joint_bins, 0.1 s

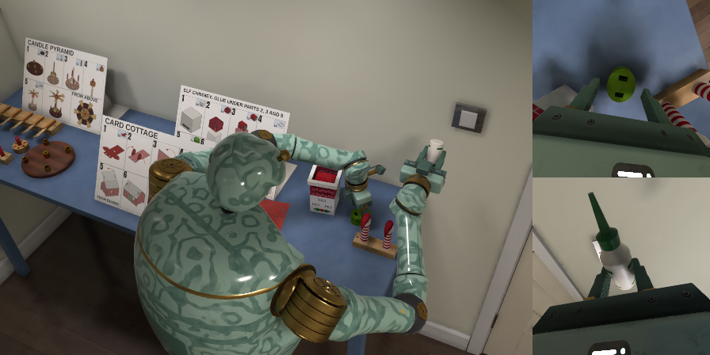R joints 51 15 -46 83 -16 -31 69, 708 -58 317, 94 32 7, -32 95 0, 37. L joints 82 10 -104 51 -114 72 -3, 601 98 47, 12 -5 -99, -45 -89 -1, 74. Torso joints 362. Base. Camera -376 -678 1375, 45 57 -69, 75 -66 -6

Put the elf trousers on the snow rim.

128 128 128 128 128 128 128 71 128 128 128 127 128 128 127 171 128 128 128 128
